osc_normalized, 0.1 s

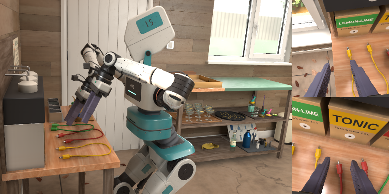R 486 44 113, 50 -1 -87, -2 -100 0, 47. L 464 250 192, 43 -4 -90, -7 -100 1, 46. Base. Camera 734 1327 551, -44 -87 -23, -90 44 6

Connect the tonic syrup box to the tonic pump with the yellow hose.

[0.037, 0.105, -0.061, -0.005, -0.027, -0.002, 0.41, 0.045, 0.089, -0.025, -0.004, -0.055, -0.009, 0.42, 0.000, 0.000, 0.000]
